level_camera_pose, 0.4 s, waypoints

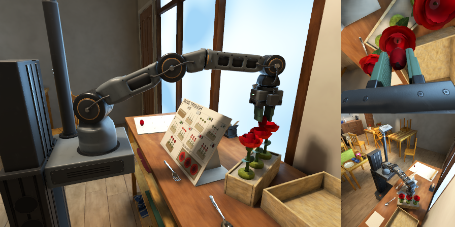R 342 222 700, 0 100 0, 99 0 17, 28. Base. Camera 500, 0 28 96, 100 0 0
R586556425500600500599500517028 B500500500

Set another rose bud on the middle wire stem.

R586557425500600500599500517000
